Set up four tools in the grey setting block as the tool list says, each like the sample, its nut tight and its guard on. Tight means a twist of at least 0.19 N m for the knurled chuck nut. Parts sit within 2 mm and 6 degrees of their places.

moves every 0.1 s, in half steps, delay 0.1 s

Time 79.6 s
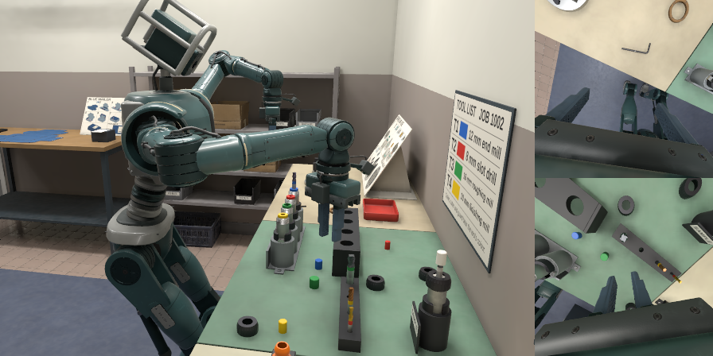C516 R534591454499600500563500422025e463542432 L508572623500600500502500400110e459505680

R511528398
R512530400
R513534408
R511536421
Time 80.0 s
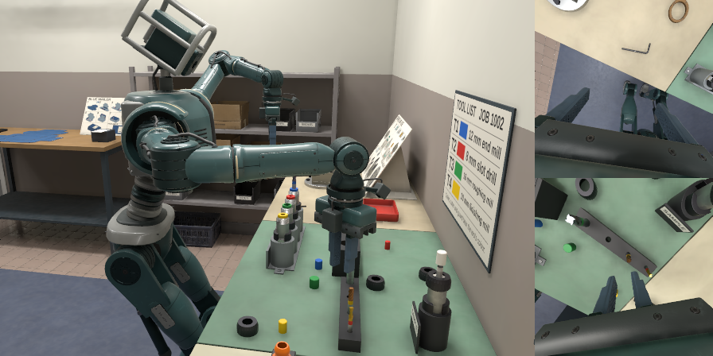C516 R536597432499600500562500422025e462544431 L508572623500600500502500400110e459505680

R508536447
R505530474
R503518493
hold
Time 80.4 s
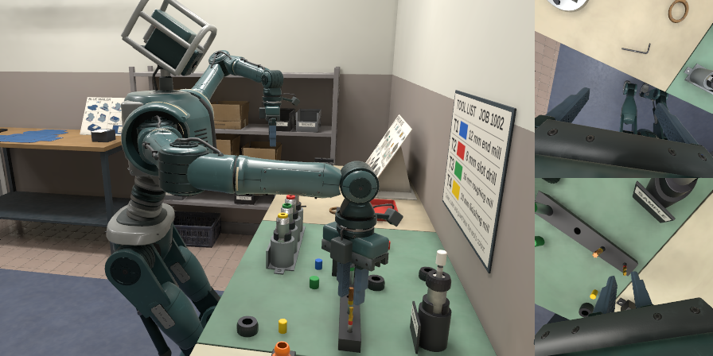C516 R538605419499600500563500422025e464546432 L508572623500600500502500400110e459505679

R500500500
hold
hold
hold
R501516502
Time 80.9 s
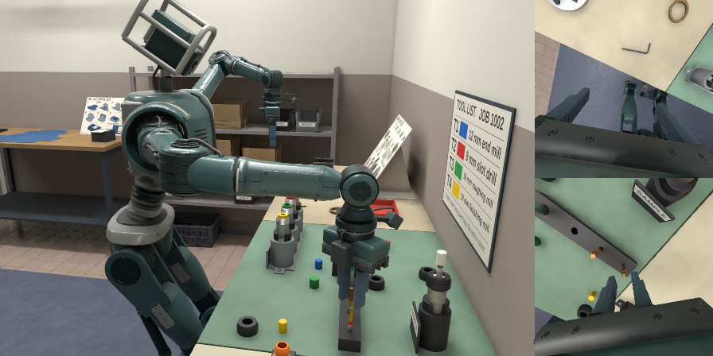C516 R538606419499600499563500422025e464546432 L508572623500600500502500400110e459505679

R501534502
R500544500
R500544500
R500532500
